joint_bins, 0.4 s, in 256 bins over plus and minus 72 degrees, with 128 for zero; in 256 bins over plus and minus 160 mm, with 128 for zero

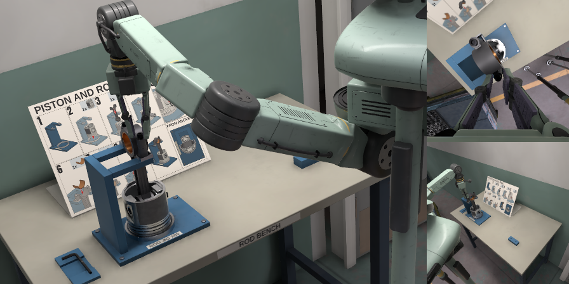R joints -70 118 75 90 62 103 31, 686 156 1054, 0 0 -100, -84 -54 0, 20. Torso joints 609. Base. Camera -239 1142 1711, 53 -71 -47, -83 -54 -11

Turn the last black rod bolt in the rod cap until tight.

128 128 128 128 128 128 104 43 127 128 128 128
